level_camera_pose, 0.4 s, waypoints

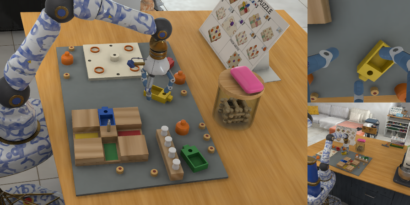R 96 1079 1359, 0 100 -1, 36 1 93, 73, tips 0 -44 146, 39 22 146, -39 22 147. Base. Camera 1152, 6 64 77, 100 -9 0
R524770590500600499536501593073t500500500i500500500m500500500 B500500500

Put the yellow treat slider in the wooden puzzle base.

R536773597500600500498500600073
